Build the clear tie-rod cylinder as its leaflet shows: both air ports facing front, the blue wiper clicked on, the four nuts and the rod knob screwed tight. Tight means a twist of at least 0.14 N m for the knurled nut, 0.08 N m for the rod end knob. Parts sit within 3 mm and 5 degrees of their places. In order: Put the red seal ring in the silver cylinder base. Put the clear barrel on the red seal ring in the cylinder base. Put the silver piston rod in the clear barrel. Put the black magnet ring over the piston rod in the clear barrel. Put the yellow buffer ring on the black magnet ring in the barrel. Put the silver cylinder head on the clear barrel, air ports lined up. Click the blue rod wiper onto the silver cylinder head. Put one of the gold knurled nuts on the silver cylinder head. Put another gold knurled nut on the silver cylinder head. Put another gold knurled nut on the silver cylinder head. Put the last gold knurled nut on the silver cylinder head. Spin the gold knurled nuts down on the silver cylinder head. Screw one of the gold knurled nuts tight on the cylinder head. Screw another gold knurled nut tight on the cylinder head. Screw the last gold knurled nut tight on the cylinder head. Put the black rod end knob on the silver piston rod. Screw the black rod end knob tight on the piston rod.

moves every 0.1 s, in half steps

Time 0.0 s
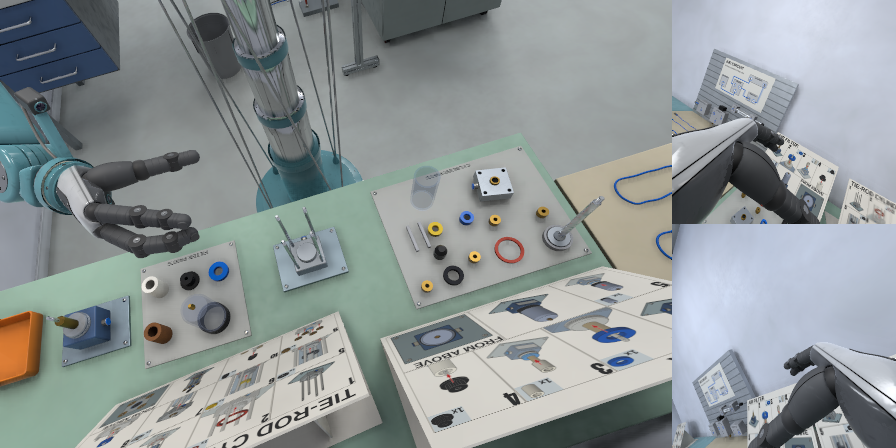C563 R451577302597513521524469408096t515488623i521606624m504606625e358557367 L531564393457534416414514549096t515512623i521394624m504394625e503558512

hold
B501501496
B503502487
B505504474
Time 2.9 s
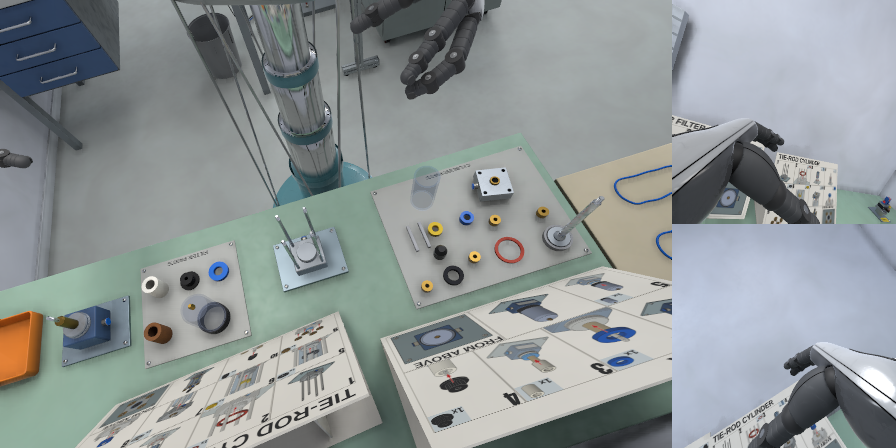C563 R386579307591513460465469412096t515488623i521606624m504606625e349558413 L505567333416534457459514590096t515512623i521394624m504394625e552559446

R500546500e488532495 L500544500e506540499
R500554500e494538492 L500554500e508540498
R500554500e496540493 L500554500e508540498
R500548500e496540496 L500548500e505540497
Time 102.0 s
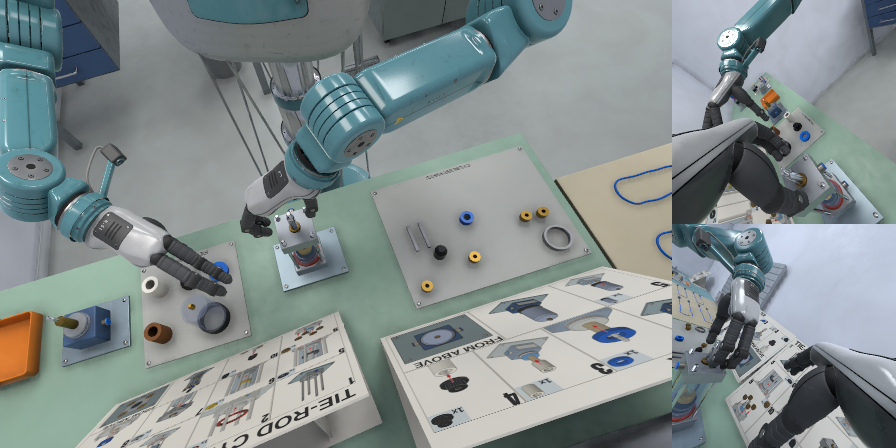C563 R440616295546588489571456445096t515488623i521606624m504606625e373580377 L467619315502600501596498528052t515487624i524420625m506420625e547578360

L521406503t500501500i500501500m500501500
L553448512500502500500t500498500i500502500m500502500
L583496519t500492499i500505500m500505499
L595536524503504501500t500499500i500502500m500502500
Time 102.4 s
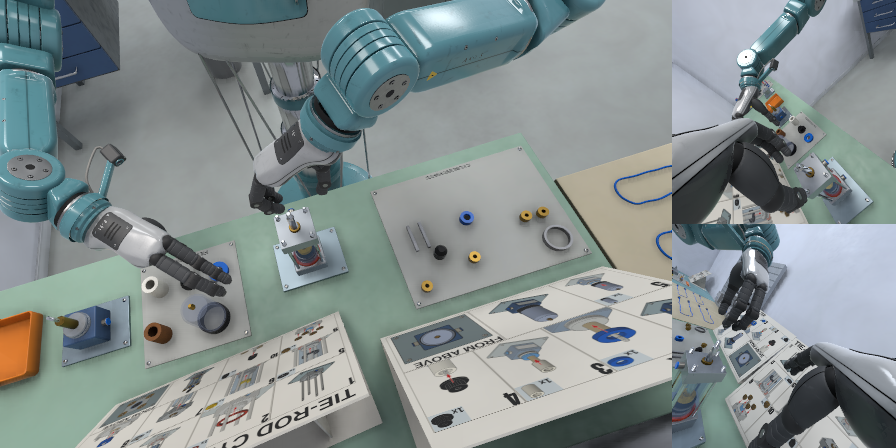C563 R439616295546588489571456445096t515488623i521606624m504606625e373580377 L477608317502600501596498527045t515483624i524423625m506423625e557572362

L592554523501504502500t500495500i500503500m500503500
L589560521t500502500i500499500m500500501
L589556521500502500500
L590556520
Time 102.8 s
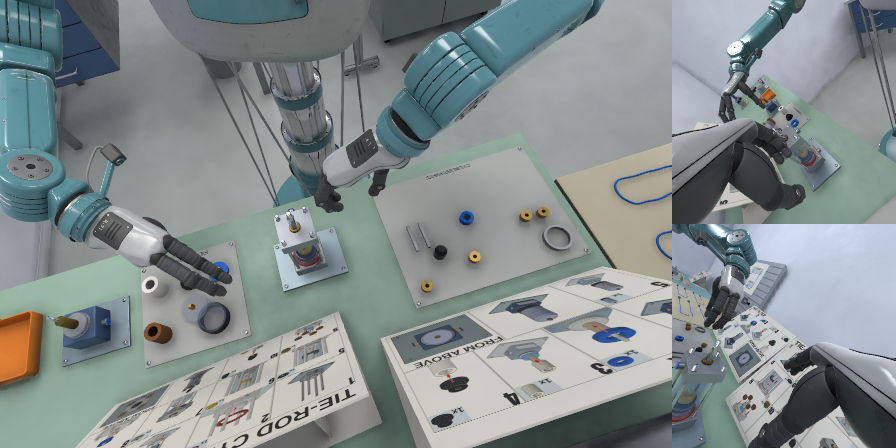C563 R439616295546588489571456445096t515488623i521606624m504606625e373580377 L496619321501600501597499525042t515481624i524424625m506424625e570569374

L590558520500504500500
L593558516
L593558516500504500500
L591560517
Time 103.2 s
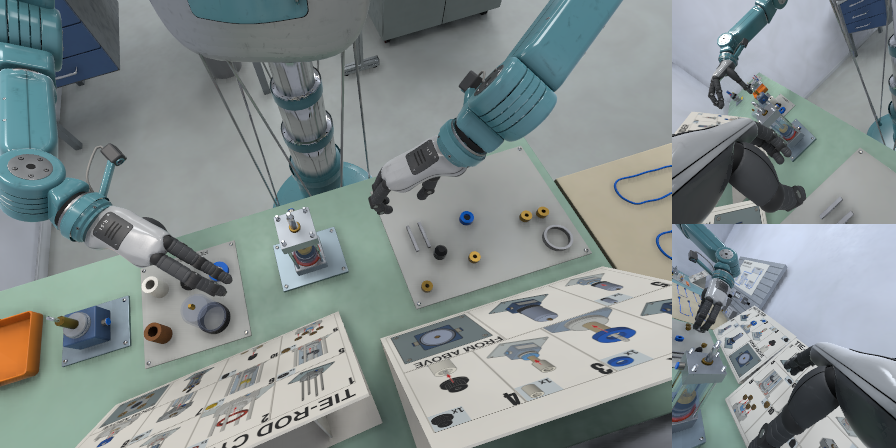C563 R440616295546588489571456445096t515488623i521606624m504606625e373580377 L515631325500600501597499523043t515482624i524424625m506424626e579564384

L589560518500502500500
L590562520500502500500
L590562520499504498500
L580558518
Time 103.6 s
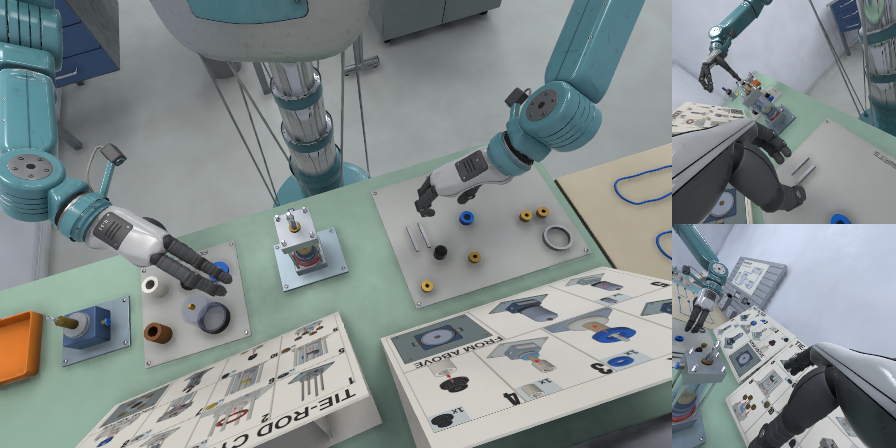C563 R440616295546588489571456445096t515488623i521606624m504606625e373580377 L534644329500600501598500521043t515482624i524424625m506424626e581563389

L570548514500502500500
L549534513500502500500
L531522509
L514510506
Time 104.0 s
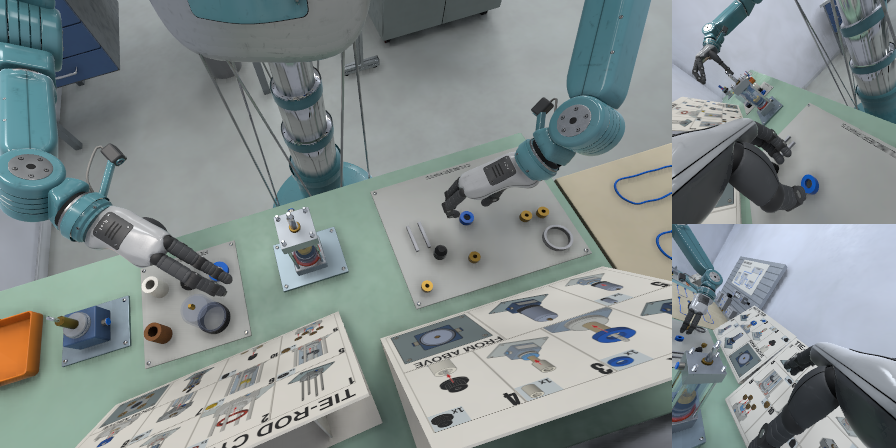C563 R440616295546588489571456445096t515488623i521606624m504606625e373580377 L545651332500600500598500520043t515482624i524424625m506424626e581565392

hold
L500500500
hold
hold
hold
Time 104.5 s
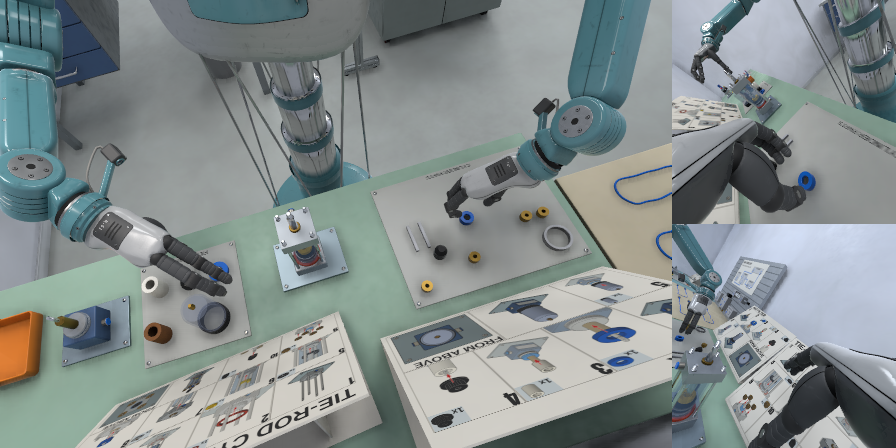C563 R440616295546588489571456445096t515488623i521606624m504606625e373580377 L546652332500600501598500520043t515482624i524424625m506424626e581565392

L500512500
L500528500
L500540500498500501500
L500544500
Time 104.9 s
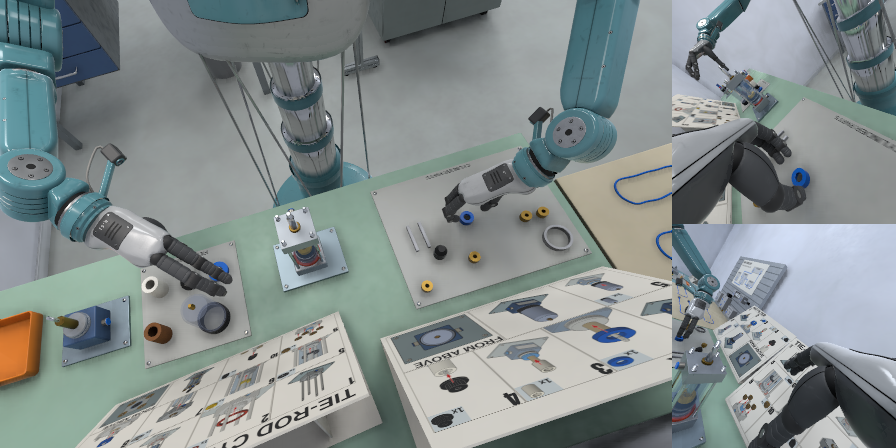C563 R440616295546588489571456445096t515488623i521606624m504606625e373580377 L546658332500600500598500520043t515482624i524424625m506424626e578569391

L503538501
L503526501
L500514500
hold
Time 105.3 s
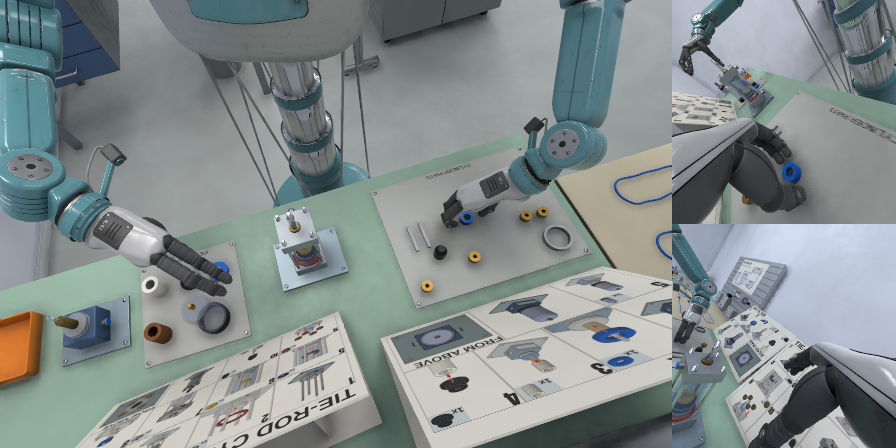C563 R440616295546588489571456445096t515488623i521606624m504606625e373580377 L546663332500600500598500520043t515482624i524424625m506424626e575573391

hold
hold
Lt500495501i500505500m500505500
hold
Lm500505500
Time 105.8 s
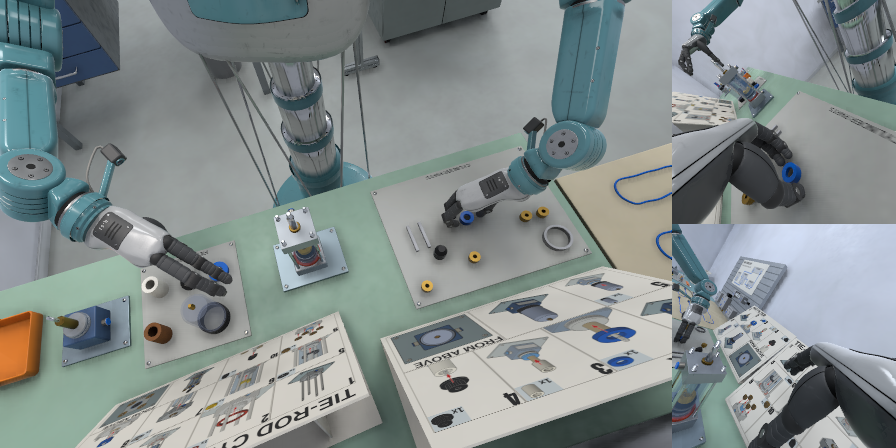C563 R440616295546588489571456445096t515488623i521606624m504606625e373580377 L546663332500600500598500520035t515478625i524428625m506428626e575573391

Lt500495500i500505500m500506500
Lt500494500m500505500
Lt500494500i500505500m500506500
Lt500494500i500505500m500506500
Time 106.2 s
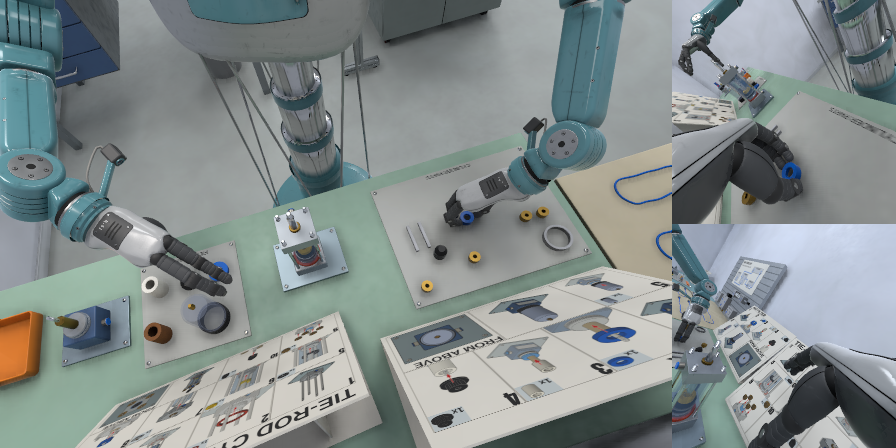C563 R440616295546588489571456445096t515488623i521606624m504606625e373580377 L546663332500600500598500520024t515472625i524433625m506435626e575573391

Lt500495500i500505500m500506500
Lt500499499i500505500m500501499
Li500505500m500500499
Lt500494499i500501500m500503499
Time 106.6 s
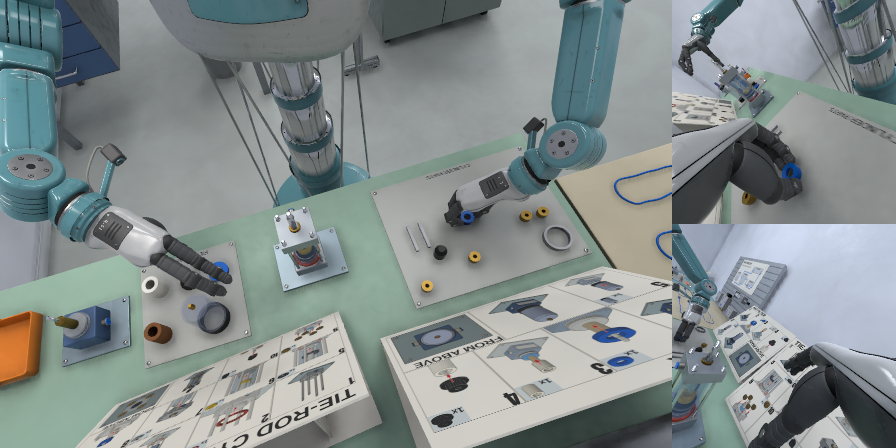C563 R440616295546588489571456445096t515488623i521606624m504606625e373580377 L546663332500600500598500520021t515473625i524438626m506436625e575573391

Lt501488498i499502499m500506499
Lt501485497i499503499m500508498
Li499505498
hold
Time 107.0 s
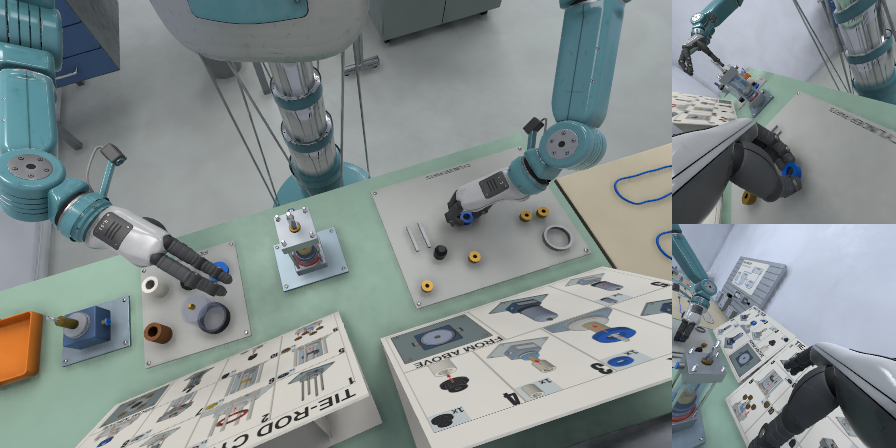C563 R440616295546588489571456445096t515488623i521606624m504606625e373580377 L546663332500600500598500520018t516470625i524437625m507437626e575573391

Li499506498
hold
L500498500
L497482499
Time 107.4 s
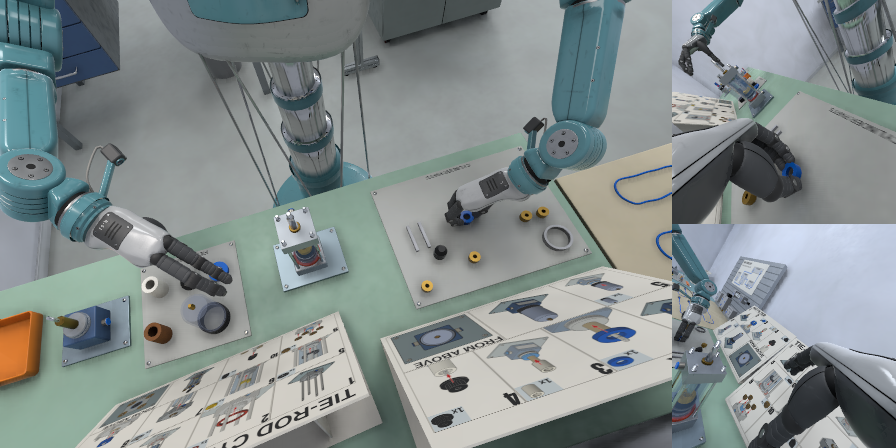C563 R440616295546588489571456445096t515488623i521606624m504606625e373580377 L546662332500600500598500520018t516470625i524437625m507437626e575573391

L490464498
L465450493
L437444487
L415440482e508478480
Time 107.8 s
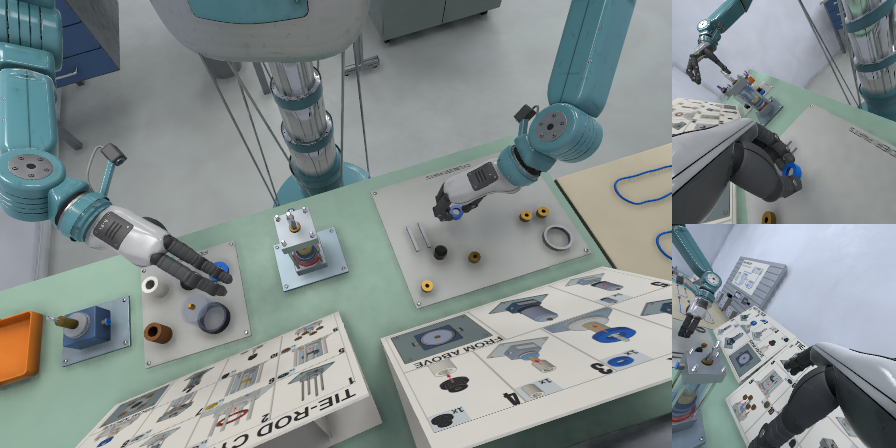C563 R440616295546588489571456445096t515488623i521606624m504606625e373580377 L537652330500600500598500520018t516470625i524437625m507437626e579568391

L403438481
L403438479
L404440479
L406440478
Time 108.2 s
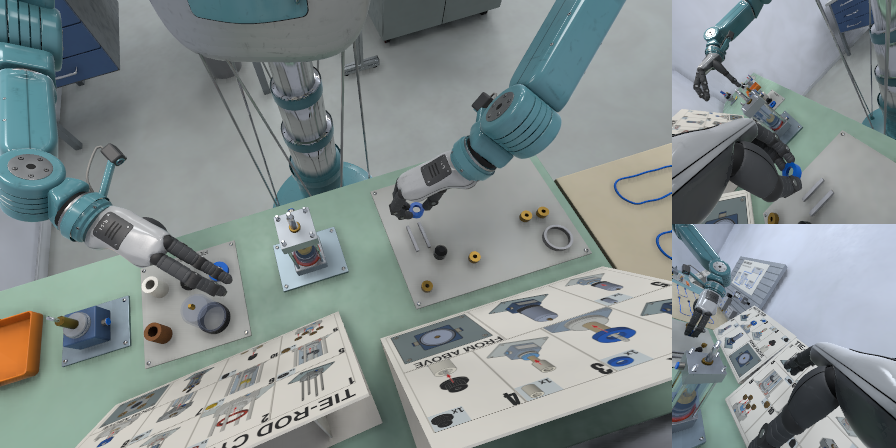C563 R440616295546588489571456445096t515488623i521606624m504606625e373580377 L517639326500600500598500520018t516470625i524437625m507437626e578567385

L406440478
L407440479
L410438480
L409436479
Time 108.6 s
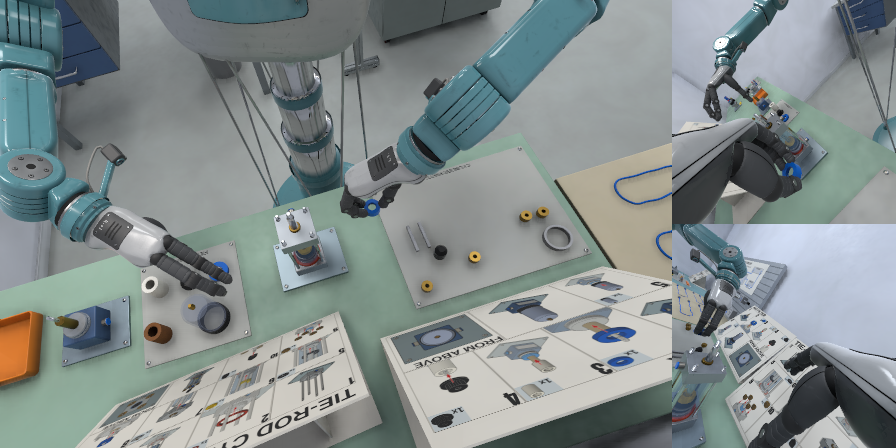C563 R440616295546588489571456445096t515488623i521606624m504606625e373580377 L498626321500600500598500520018t516470625i524437625m507437626e571570377

L408436477
L405440480
L405442480
L410446480
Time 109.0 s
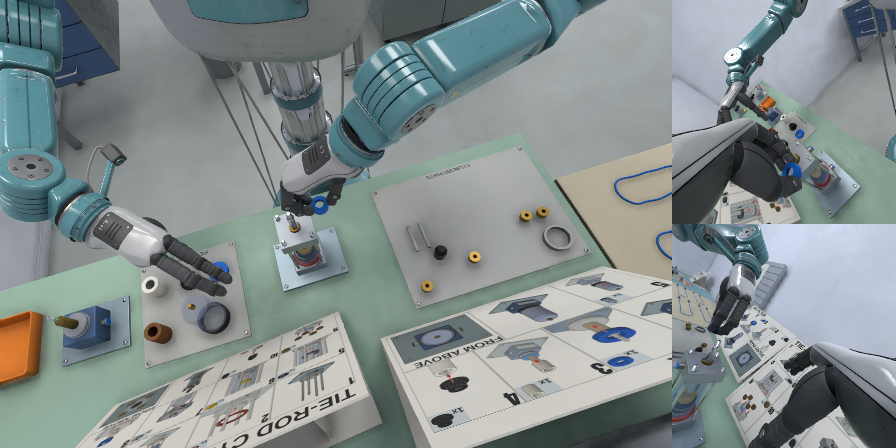C563 R440616295546588489571456445096t515488623i521606624m504606625e373580377 L478614317500600500598500520018t516470625i524437625m507437626e559574365

L421454481
L447482488
L475508495
L492512497
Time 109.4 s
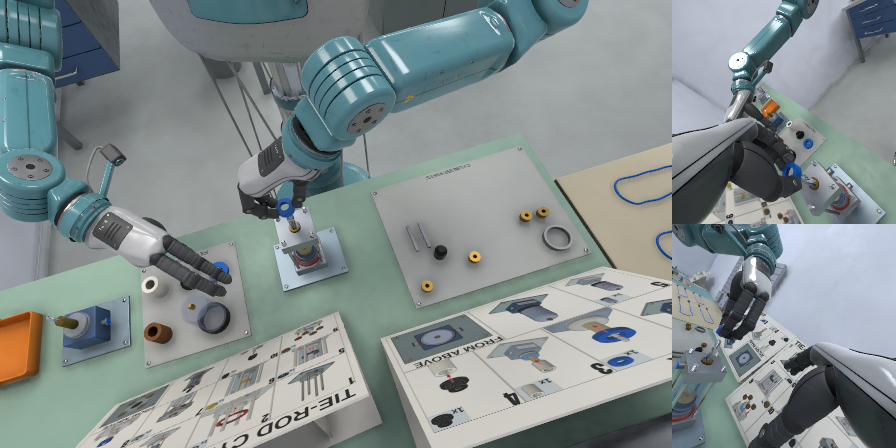C563 R439616295546588489571456445096t515488623i521606624m504606625e373580377 L469611315500600500598500520018t516470625i524437625m507437626e549574358

L500506500
hold
hold
L500500500
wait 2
L500508500
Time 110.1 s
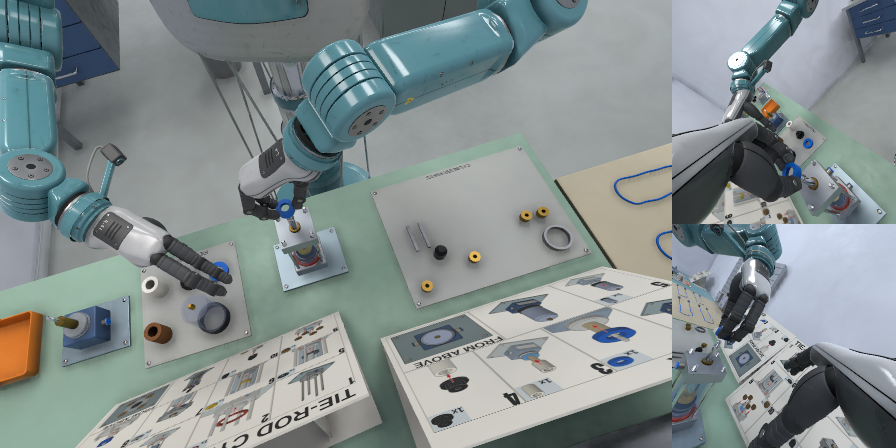C563 R440616295546588489571456445096t515488623i521606624m504606625e373580377 L469611315500600500598500520018t516470625i524437625m507437626e549575359

L500516500
L500520500
L500520500
L501522502
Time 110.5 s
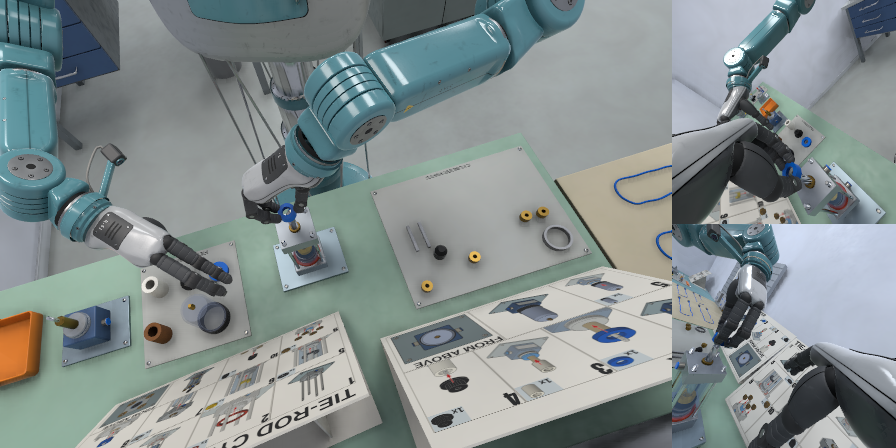C563 R440616295546588489571456445096t515488623i521606624m504606625e373580377 L469615315500600500598500520018t516470625i524437625m507437626e549576360

L503522501
L502524499
L500526500
L501526502
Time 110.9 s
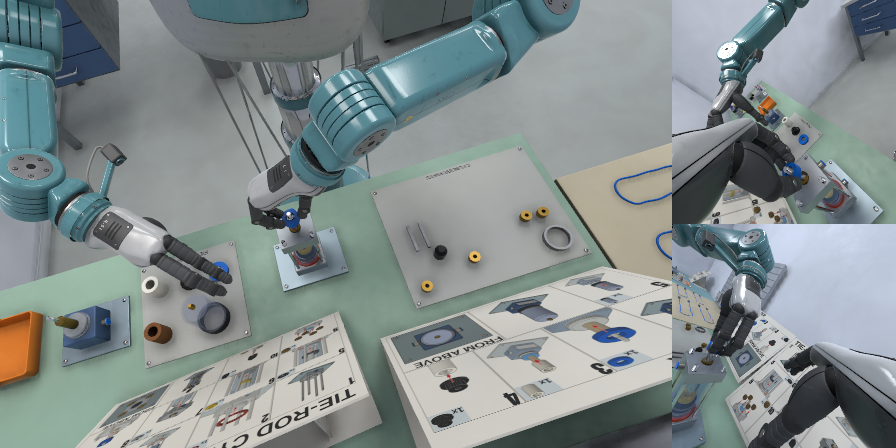C563 R440616295546588489571456445096t515488623i521606624m504606625e373580377 L469620315500600500598500520018t516470625i524437625m507437626e549578361

L501522502
L500512500
L500504500
hold
hold
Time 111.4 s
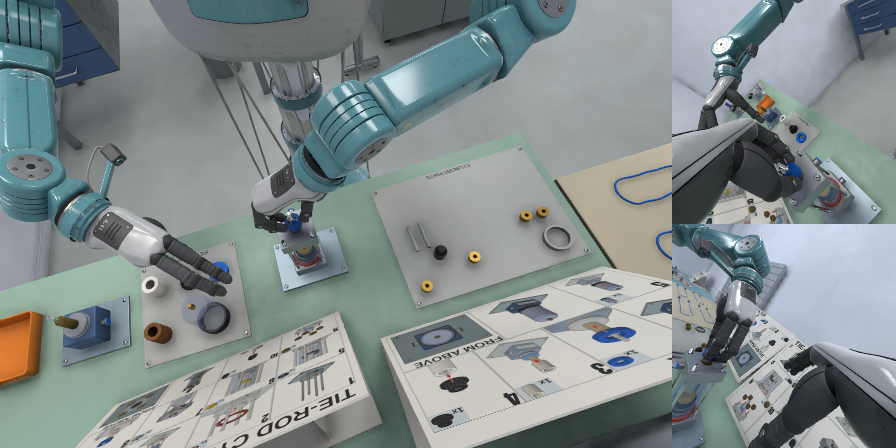C563 R440616295546588489571456445096t515488623i521606624m504606625e373580377 L469623315500600500598500520018t516470625i524437625m507437626e549578362

L500504500
L500508500
L500510500
L500512500
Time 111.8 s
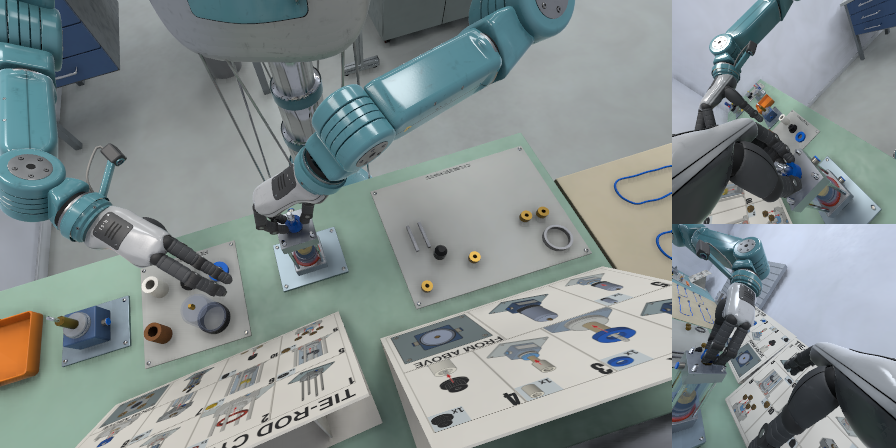C563 R440616295546588489571456445096t515488623i521606624m504606625e373580377 L469625315500600500598500520018t516470625i524437625m507437626e548579362

L500512500
L500514500
L500512500
L501508502
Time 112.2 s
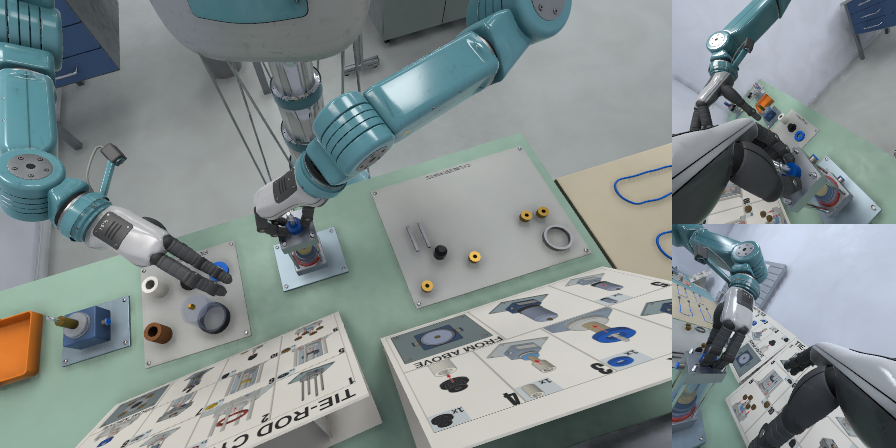C563 R440616295546588489571456445096t515488623i521606624m504606625e373580377 L469626315500600500598500520018t516470625i524437625m507437626e548579363

Lt501486496m499508497
Lt501484495i499506498m499509496
Lt501482494i499507498m499510496
L500500500500500500500
Lt501483495m500509497
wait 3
Lt500491498i499504499m500505498
Lt500499500i500501500m500501500
Lt500501500i500499500m500499500
Lt500501500i500498500m500498500
Lt500501500i500497500m500498500
Lt500502500i500497500m500497500
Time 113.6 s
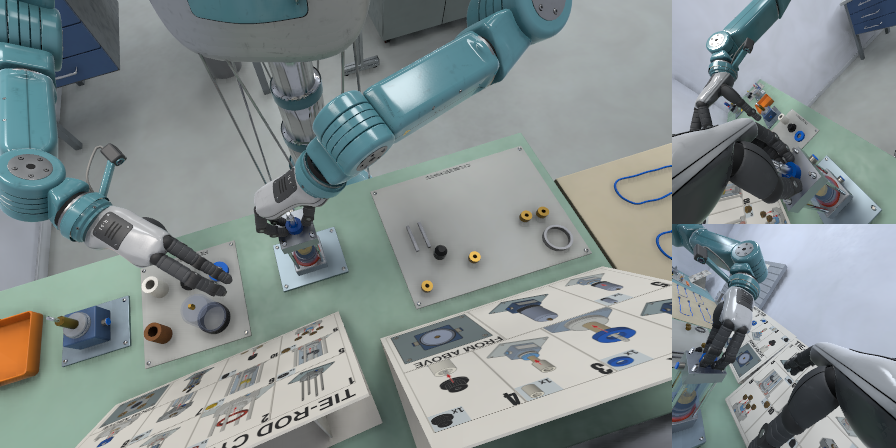C563 R440616295546588489571456445096t515488623i521606624m504606625e373580377 L469626315500600499598500520022t515472625i524435625m506435626e548580363

Lt500508499i500492500m500492499
Lt500510499i500491500m500491499
Li500494500
Lt500503500i500497500
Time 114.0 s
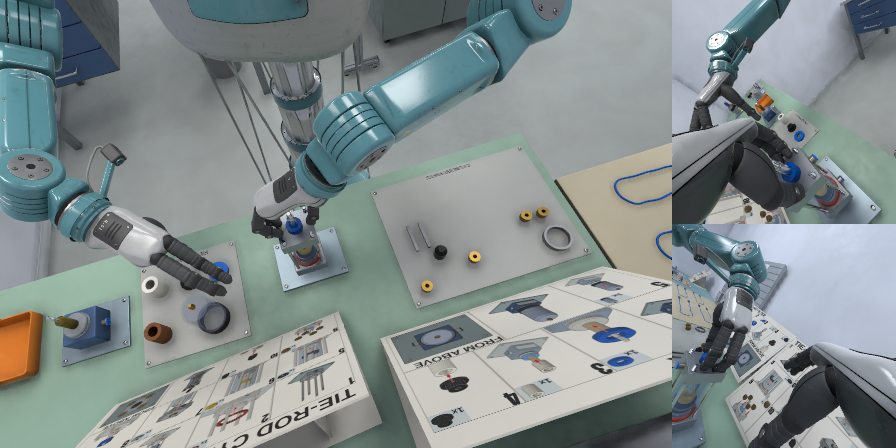C563 R440616295546588489571456445096t515488623i521606624m504606625e373580377 L469626315500600499598500520039t515481624i524426625m506426625e548580363

hold
hold
L500494500
L502484499502500499500
L504468498
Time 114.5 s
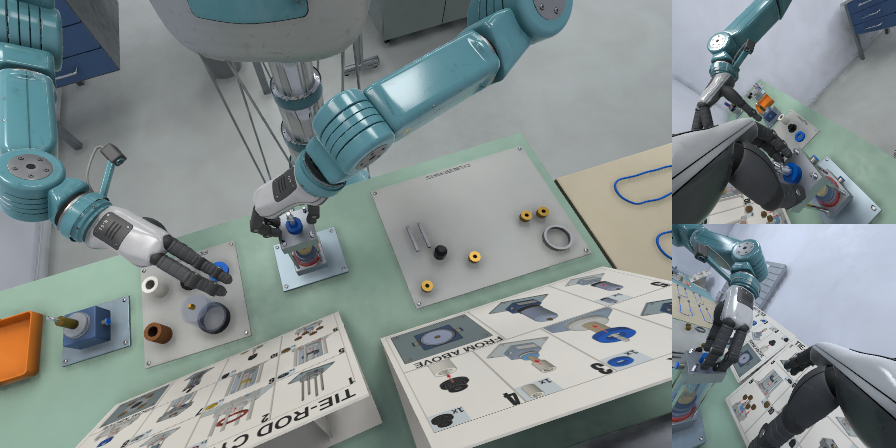C563 R440616295546588489571456445096t515488623i521606624m504606625e373580377 L469625315500600500598500520041t515481624i524426625m506425625e548579362

L502448499
L500442500
L498454501
L500474500
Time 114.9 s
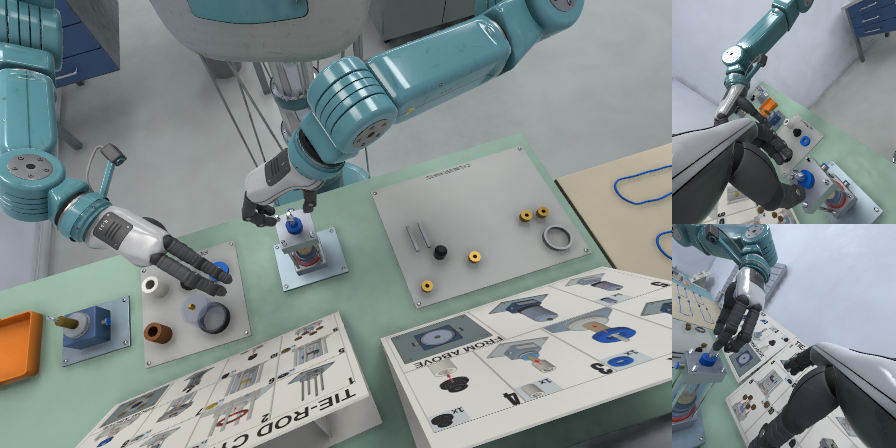C563 R440616295546588489571456445096t515488623i521606624m504606625e373580377 L469615315500600500598500520041t515481624i524426625m506425625e549576360

L500488500
hold
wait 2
Li500499500m500501500
Lt500506501i499492502m500510495
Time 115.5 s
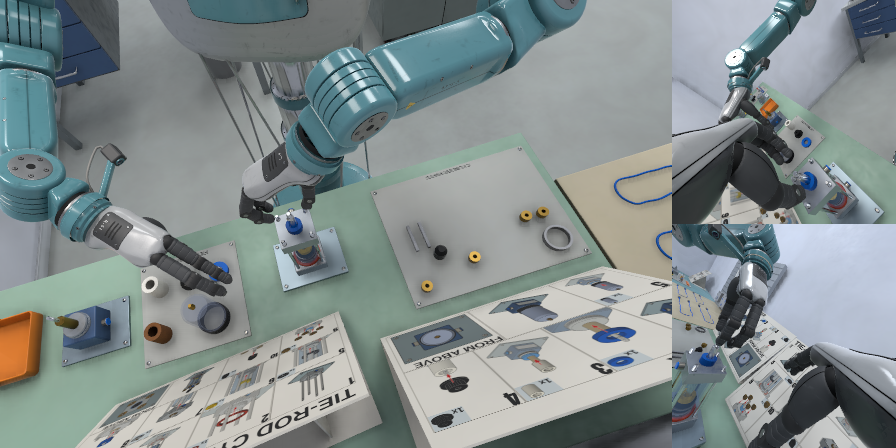C563 R440616295546588489571456445096t515488623i521606624m504606625e373580377 L469613315500600500598500520041t515481624i524425625m506425625e549575359

Lt500517501i496481501m499521482
Lt500525500i493475499m500528463
Lt500525498i493479497m501521457
Li495487497m501510472
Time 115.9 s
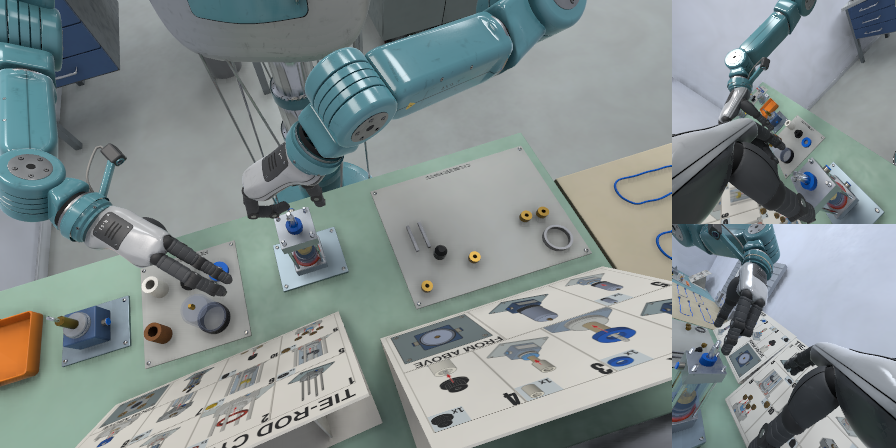C563 R440616295546588489571456445096t515488623i521606624m504606625e373580377 L469613315500600500598500520062t515505625i518400625m506455589e549575359

hold
Lt500503499m500500495
hold
hold
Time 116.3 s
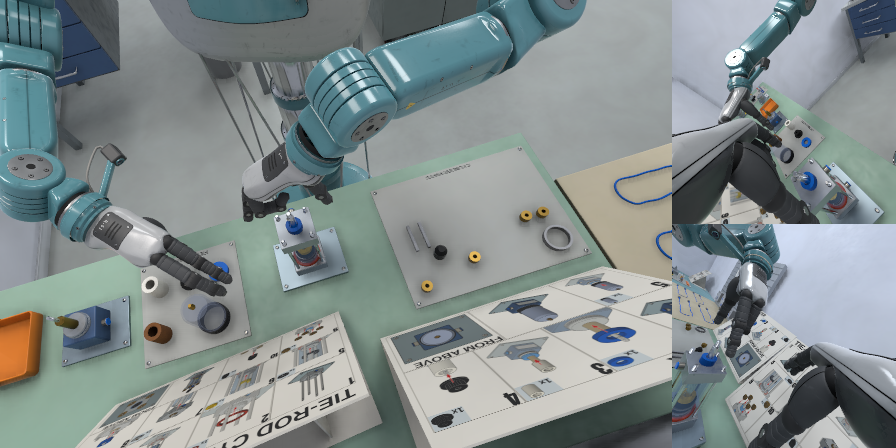C563 R440616295546588489571456445096t515488623i521606624m504606625e373580377 L469613315500600500598500520071t515512623i515395624m506457575e549575359

hold
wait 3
L499486498t500490502i500511502
L504476496t500484502i500516502
L529488490500494500500t500485501i500515501
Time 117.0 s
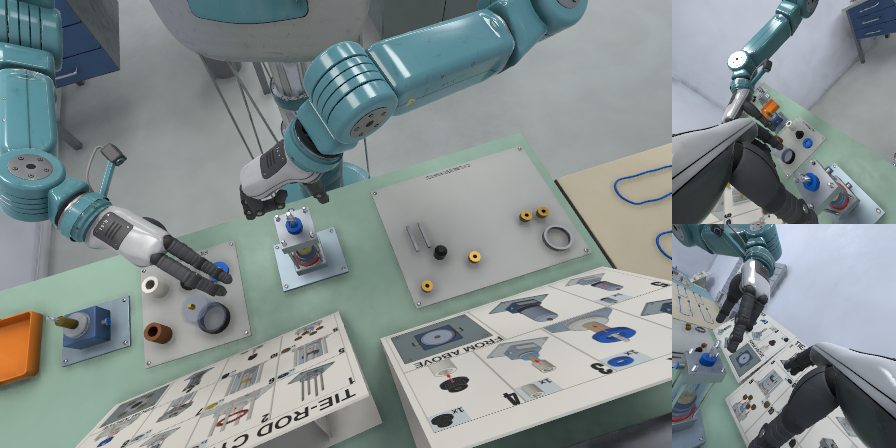C563 R440616295546588489571456445096t515488623i521606624m504606625e373580377 L469611315500600500598500520058t515504625i515405626m506457575e550575359

L556514483500490500500t500489500i500511500
L576540478500486500500t500491500i500510500
L581554475500486500500t500488500i500511500
L583558474500484500500t500489500i500511500
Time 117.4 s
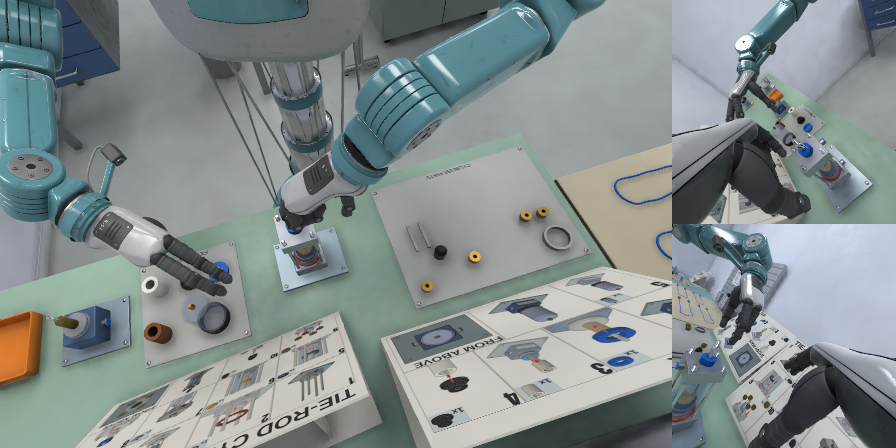C563 R440616295546588489571456445096t515488623i521606624m504606625e373580377 L483617310500600500596500528037t515490625i515419626m506457575e558574364

L583558474500484500500t500490500i500510500
L582556472499484498500t500492500i500506500
L581556470499486498500t500499499i500505499m500500499
L581556470500486500500t501490498i501513497m500500497
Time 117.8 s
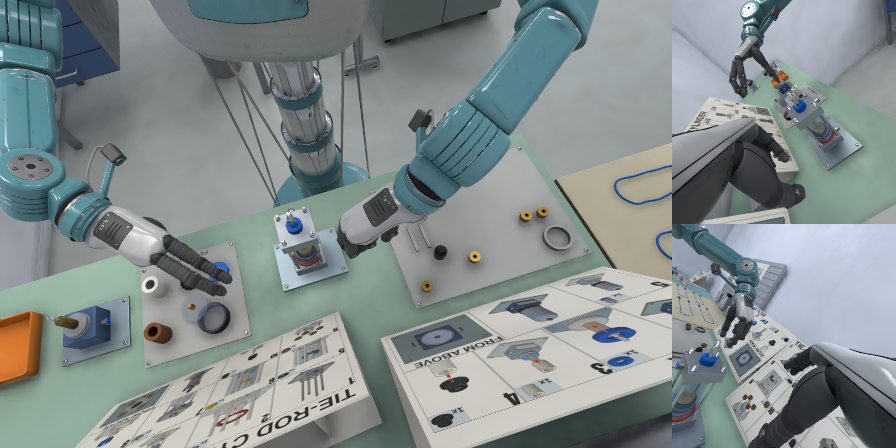C563 R440616295546588489571456445096t515488623i521606624m504606625e373580377 L500629305500600500592500539022t515480625i516428626m506457574e563574370

L584556471500484500500t500498500i499500500m500499500
L584556476499484498500t500492499i500506499m500500499
L580556480499486498500t499502501i499494501m500500502
L562560485500488500500m500500501
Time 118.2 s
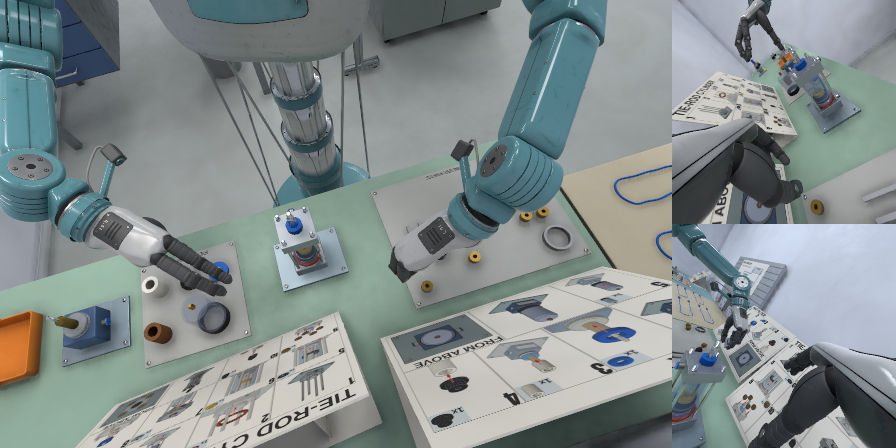C563 R440616295546588489571456445096t515488623i521606624m504606625e373580377 L518641300500600501588499548014t515474624i516434625m506457573e564575373

L539562489500492500500
L520552495
L508534498
L503516501
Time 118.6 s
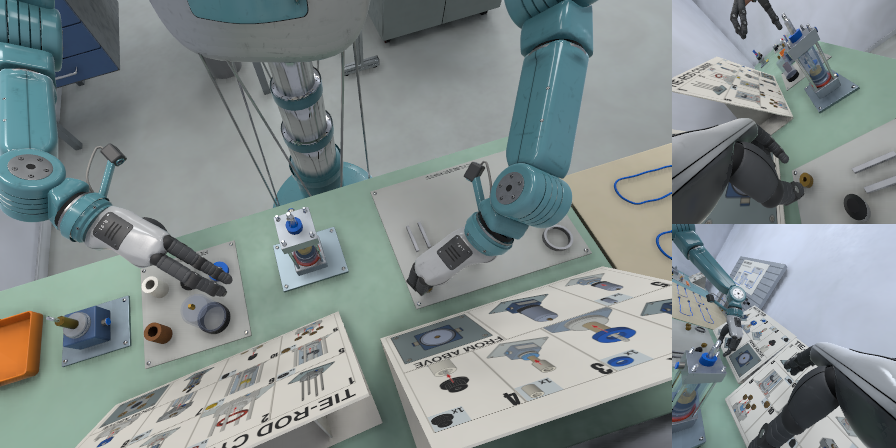C563 R440616295546588489571456445096t515488623i521606624m504606625e373580377 L523652298500600501586500551019t515477625i515429625m506456574e561578372

hold
hold
hold
hold
L501512497
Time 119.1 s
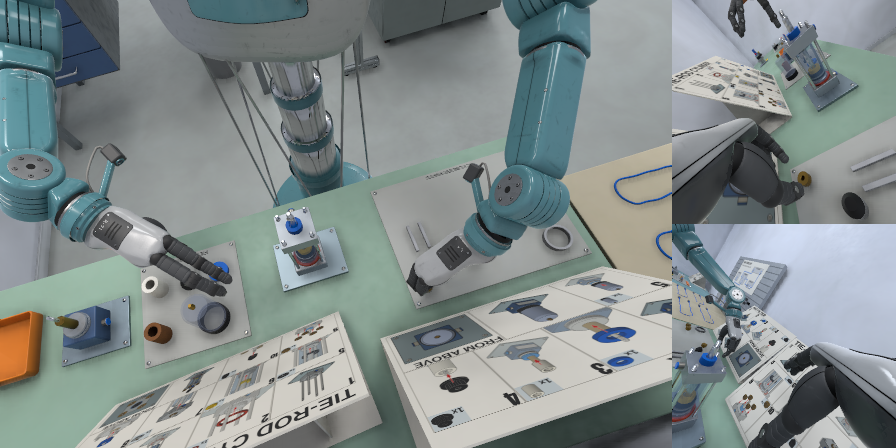C563 R440616295546588489571456445096t515488623i521606624m504606625e373580377 L523652298500600501586499551019t515477625i515429625m506456574e560578372

L501526497
L501536497
L499540498
L499534498
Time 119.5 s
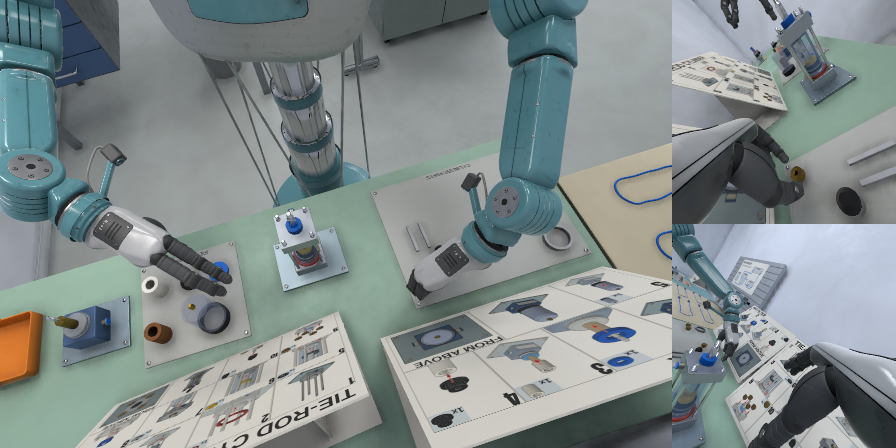C563 R440616295546588489571456445096t515488623i521606624m504606625e373580377 L524659298500600501586500551019t515477625i515429625m506456574e556581371

L500524500
L500512500
hold
hold
hold
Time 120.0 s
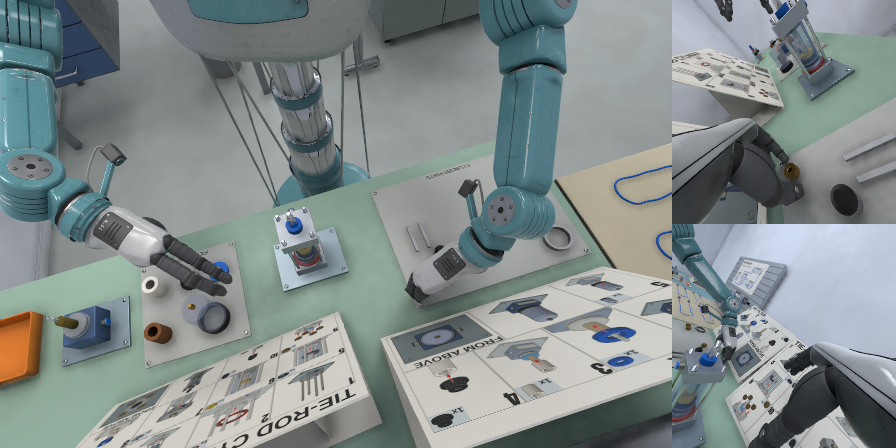C563 R440616295546588489571456445096t515488623i521606624m504606625e373580377 L523662298500600501586500551019t515477625i515429625m506456574e554582370

Lt500493500i500504500
hold
Li500504500
Lt500495500i500504500
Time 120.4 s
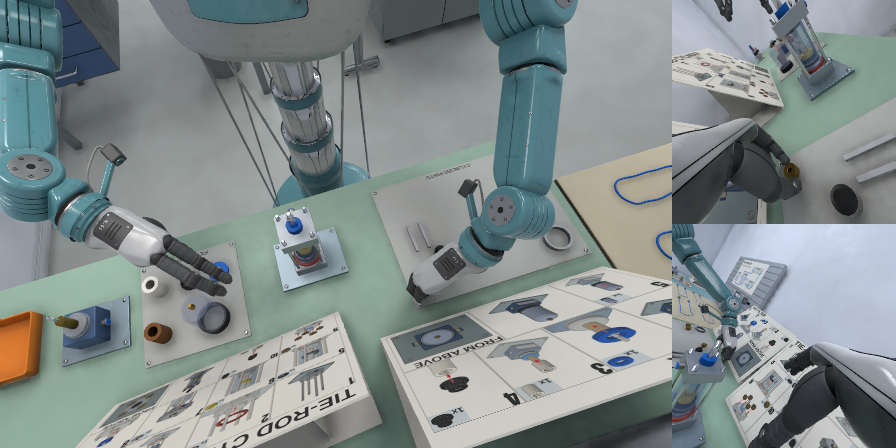C563 R440616295546588489571456445096t515488623i521606624m504606625e373580377 L523662298500600501586499551011t515471625i515433625m506456574e554582370

Lt500495500i500504500
Lt500495500i500504500
Lt500495500i500505500
Lt500499500i500501500
Lt501494498i501506498m500500499
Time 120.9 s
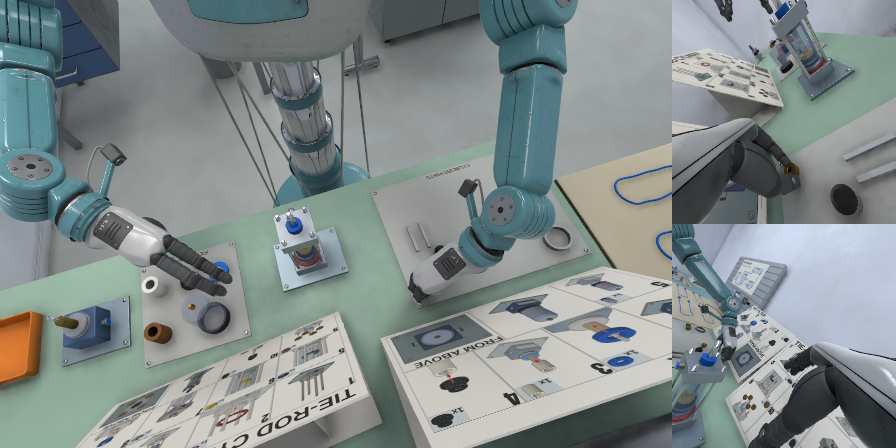C563 R440616295546588489571456445096t515488623i521606624m504606625e373580377 L523662298500600501586499551006t515467625i515436626m506456574e554582370

Lt501488496i502511497m500500497
Lt501485494i502514495
Lt501486495m500500497
Lt501486495i502514495m500500497
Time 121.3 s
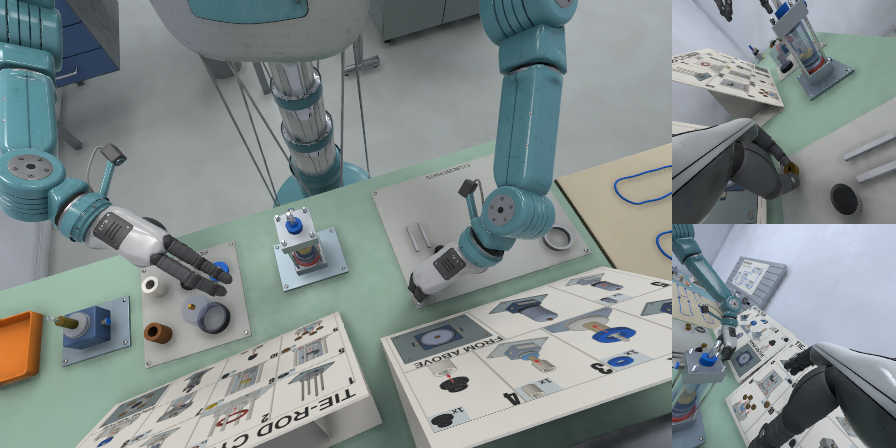C563 R440616295546588489571456445096t515488623i521606624m504606625e373580377 L524662298500600501586499551004t515466624i515438625m506456571e554582370

Li502514496m500500497
Lm500500497
hold
Lm500500497
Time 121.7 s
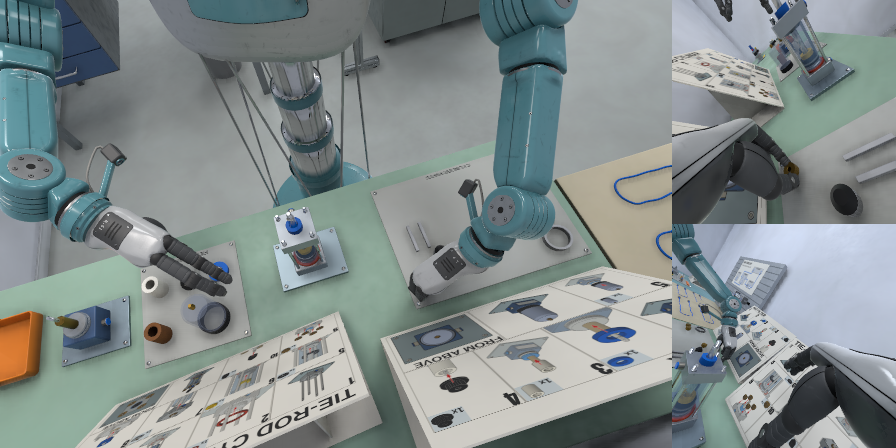C563 R440616295546588489571456445096t515488623i521606624m504606625e373580377 L523662298500600501586499551004t515465624i515437625m506456567e554582370

hold
hold
L502484499m500500497
L502466499
L502448499
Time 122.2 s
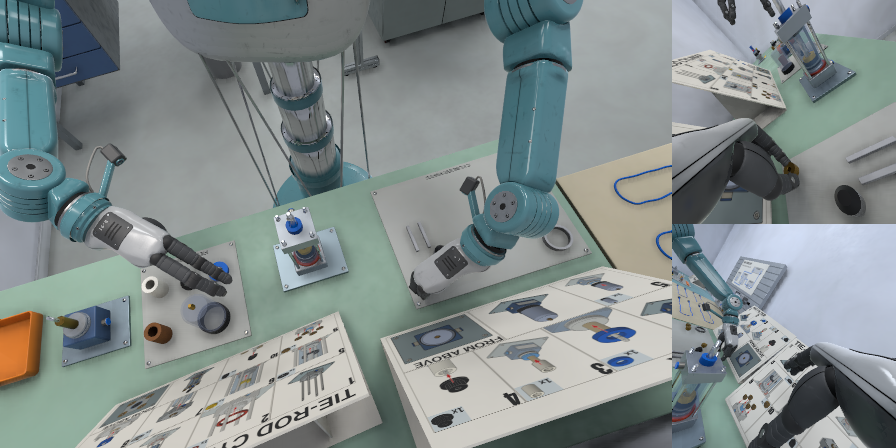C563 R440616295546588489571456445096t515488623i521606624m504606625e373580377 L524659298500600501586499551004t515465624i515437625m507456564e556581371

L496438502
L486428503500502500500
L473426504500506500500
L450430507500510500500e520476495
